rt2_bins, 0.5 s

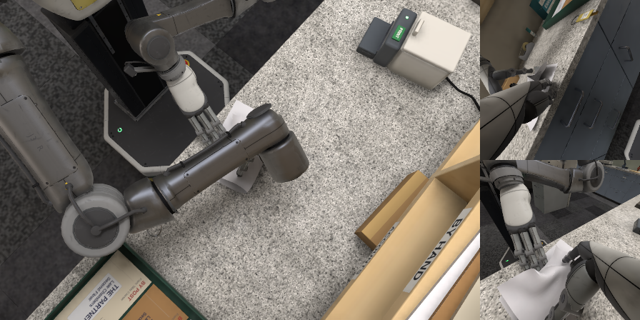R 464 -50 31, -19 -39 -90, -50 83 -26, 74, tips 9 -10 133, 17 114 133, 7 47 80, -11 43 72. L 300 -31 -3, 3 30 -95, -92 39 10, 40, tips 30 -105 101, 29 -155 105, 4 -166 110, -18 -157 105. Camera 623 -233 953, -15 17 -97, 75 66 -1

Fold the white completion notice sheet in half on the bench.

0 119 123 128 130 126 91 72 128 128 128 128 128 128 128 128 128 128 128 128 128 128 128 128 128 128 160 128 128 128 128 128 128 129 129 129 127 128 128
